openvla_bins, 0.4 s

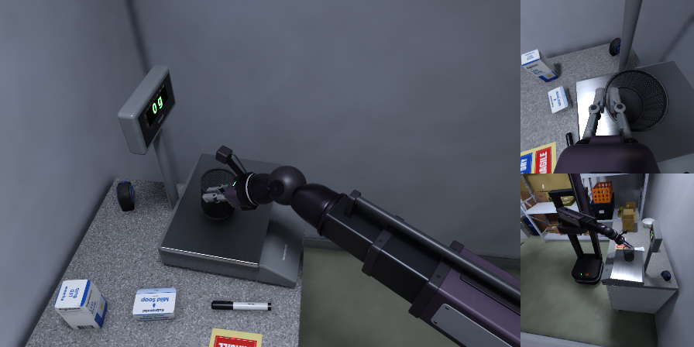R -107 45 805, -80 12 59, 38 -67 64, 6. Camera 830, -1 -69 -72

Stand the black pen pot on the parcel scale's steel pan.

137 123 150 120 142 114 2
